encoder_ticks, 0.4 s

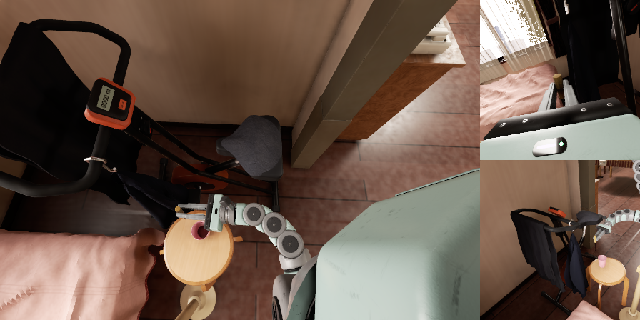R joints 78 -11 11 31 96 -24 -81, 440 -126 765, 97 9 -20, 7 -99 -8, 18. Torso joints 367. Base. Camera 229 -55 1509, 6 -36 -93, -99 -17 0
2933,1926,2171,2403,3135,1777,1129,18,367,0,0,2048

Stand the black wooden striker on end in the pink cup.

2931,1910,2226,2410,3082,1794,1156,0,367,0,0,2048
